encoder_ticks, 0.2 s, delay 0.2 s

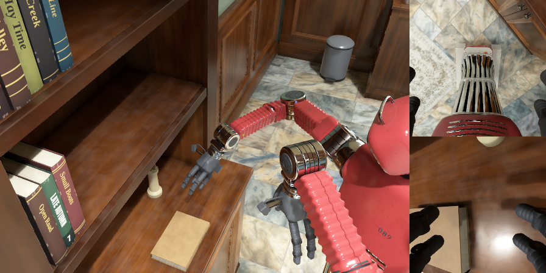R joints -40 71 38 120 -112 53 -18, 468 -501 933, 61 10 -79, -61 -58 -54, 80, tips 18 -48 146, 18 48 147, -18 48 147, -18 -48 147. L joints 114 14 -66 96 -66 114 2, 399 -4 1256, 0 1 -100, 1 -100 -1, 126, tips 18 74 147, 18 -74 147, -18 -74 147, -18 74 147. Torso joints 447. Camera 787 450 2043, -27 -71 -65, -93 36 0
1596,2853,2480,3414,770,2654,1845,80,18,-48,146,18,48,147,-18,48,147,-18,-48,147,3341,2205,1292,3144,1297,3351,2072,126,18,74,147,18,-74,147,-18,-74,147,-18,74,147,447

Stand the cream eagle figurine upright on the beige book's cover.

1558,2752,2491,3453,582,2559,1758,80,18,-48,147,18,48,147,-18,48,147,-18,-48,147,3341,2205,1292,3144,1297,3351,2072,126,18,74,147,18,-74,147,-18,-74,147,-18,74,147,447
